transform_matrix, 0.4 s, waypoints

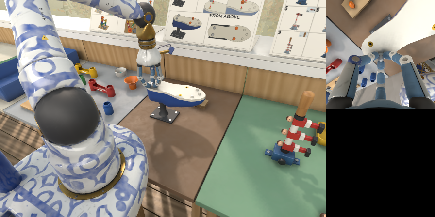R 466 81 166, 0 0 -100, -92 -39 0, 13, tips 0 -14 147, 13 8 147, -12 8 147. Base. Camera -114 -328 589, 67 42 -61, 49 -87 -7
matrix: 0.394 -0.919 0.000 0.466 -0.919 -0.394 0.002 0.081 -0.002 -0.001 -1.000 0.166; gripper: 0.013; thumb: 0.000 -0.014 0.147; index: 0.013 0.008 0.147; middle: -0.012 0.008 0.147
base: 0.000 0.000 0.000

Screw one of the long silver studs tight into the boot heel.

matrix: 0.827 -0.562 -0.002 0.466 -0.562 -0.827 0.003 0.081 -0.003 -0.001 -1.000 0.167; gripper: 0.022; thumb: 0.000 -0.020 0.147; index: 0.017 0.010 0.147; middle: -0.017 0.011 0.147
